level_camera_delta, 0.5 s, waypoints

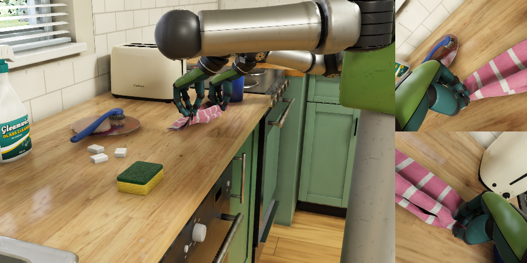R 76 375 1370, -3 100 0, -93 -2 37, 7, tips 15 35 125, 21 57 126, 4 55 125, -13 57 121, -28 56 109. L -22 332 1159, 0 100 -1, 95 0 -32, 0, tips 15 -34 124, 21 -46 124, 4 -46 124, -13 -47 122, -28 -49 109. Camera 391, 0 32 95, 100 -1 0

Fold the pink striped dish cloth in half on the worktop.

R505506499500500499493t500509498i500491499m500494500r500490500l500493500 L500500500t502479492i498511495m500504498r500499500
